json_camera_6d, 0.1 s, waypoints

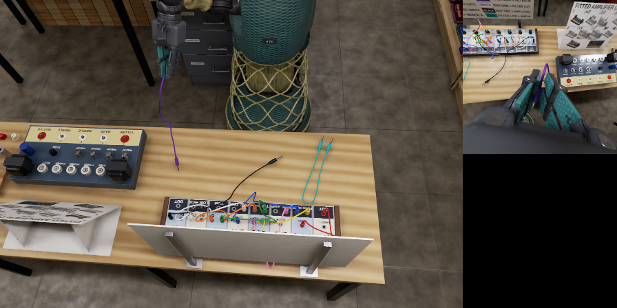R -186 -249 1088, -12 77 62, -90 -35 25, 12. Base. Camera 2160, -7 -46 -88
{"arm": {"position": [-0.186, -0.249, 1.088], "rotation": [-0.409, 0.532, -0.741, -0.904, -0.345, 0.252], "gripper": 0.012}, "base": [0.000, 0.000, 0.000]}

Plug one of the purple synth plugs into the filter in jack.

{"arm": {"position": [-0.184, -0.240, 1.104], "rotation": [-0.409, 0.531, -0.742, -0.904, -0.345, 0.252], "gripper": 0.000}, "base": [0.000, 0.000, 0.000]}
